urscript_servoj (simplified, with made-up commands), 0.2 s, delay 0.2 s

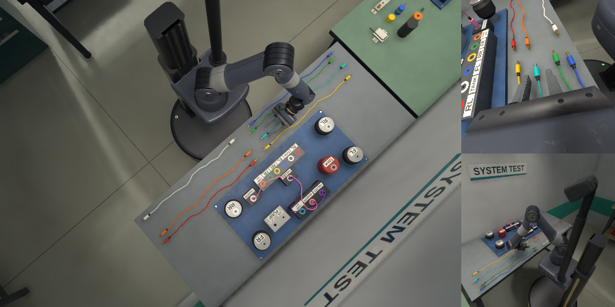R joints -41 49 97 -38 80 -24, 371 94 42, -2 -82 -57, -100 3 -1, 33. Torso joints 500. Base. Camera 466 -250 1370, -10 10 -99, 68 73 0
servoj([-0.7192, 0.8558, 1.6918, -0.6562, 1.4030, -0.4189])
rq_move(178)
set_torso([0.500])
set_base([0.000, 0.000, 0.0000])

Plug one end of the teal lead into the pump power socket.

servoj([-0.6857, 0.8794, 1.7174, -0.6957, 1.3532, -0.4068])
rq_move(195)
set_base([0.000, 0.000, -0.0001])
